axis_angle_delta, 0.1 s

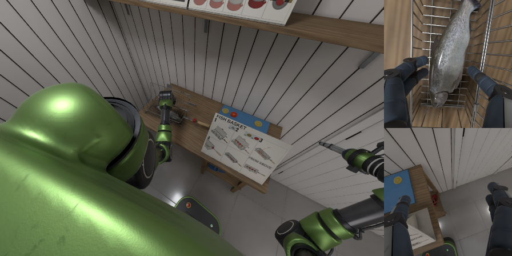R 626 -320 1242, 66 -11 -74, -17 -99 0, 126, tips 0 -75 146, 12 74 147, -12 74 147. L 539 619 987, -5 30 -95, 98 20 1, 67, tips 0 43 146, 12 -41 147, -12 -41 146. Base. Camera 92 44 1732, 46 35 -82, 60 -80 0

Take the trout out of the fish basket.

right position: 0.0 0.0 0.0; thumb: 0.0 0.0 0.0; index: 0.0 0.0 0.0; middle: 0.0 0.0 0.0
left position: 0.0 0.1 -0.1; rotation: -0.49 -0.06 -0.87 1.2; gripper: 6.8; thumb: 0.0 0.0 0.0; index: 0.0 0.0 0.0; middle: 0.0 -0.1 0.0
